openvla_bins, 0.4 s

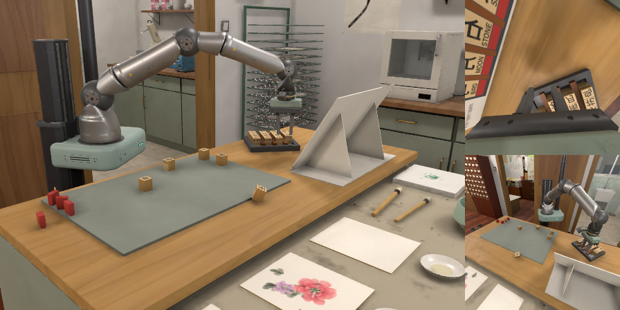R 195 -89 1538, 1 96 30, -98 -5 18, 35. Base. Camera 468, 1 -95 -30

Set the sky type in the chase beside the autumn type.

105 153 47 126 196 147 81 128 128 128
